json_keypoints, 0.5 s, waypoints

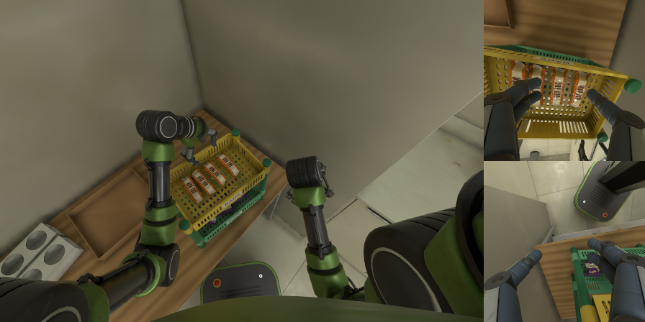R 362 -256 268, 0 0 -100, -56 83 1, 69, tips 0 -44 146, 12 43 146, -12 43 147. L 511 59 355, 6 -10 -99, 61 -79 12, 69, tips 0 43 145, 12 -42 147, -12 -43 147. Base. Camera 99 -11 971, 50 -7 -86, -14 -99 0
{"right": {"points": [362.5, -256.4, 387.9, 386.8, -293.0, 267.7, 337.2, -218.9, 268.2], "thumb": [0.0, -43.7, 145.6], "index": [11.5, 42.7, 146.4], "middle": [-11.5, 42.5, 146.9]}, "left": {"points": [504.3, 71.0, 474.4, 538.2, 23.6, 360.5, 484.4, 93.6, 350.0], "thumb": [0.0, 43.4, 145.4], "index": [11.5, -42.5, 146.8], "middle": [-11.5, -42.6, 146.8]}, "base": [0.0, 0.0, 0.000]}

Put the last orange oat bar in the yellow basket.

{"right": {"points": [361.7, -263.2, 388.2, 385.6, -300.7, 268.1, 337.6, -224.9, 268.4], "thumb": [0.0, -44.0, 145.6], "middle": [-11.5, 42.6, 146.9]}, "left": {"points": [523.9, 231.9, 468.5, 579.0, 195.6, 358.6, 500.1, 235.8, 342.7], "thumb": [0.0, 43.5, 145.4], "index": [11.5, -42.8, 146.7], "middle": [-11.5, -42.9, 146.8]}, "base": [0.1, -0.1, 0.000]}
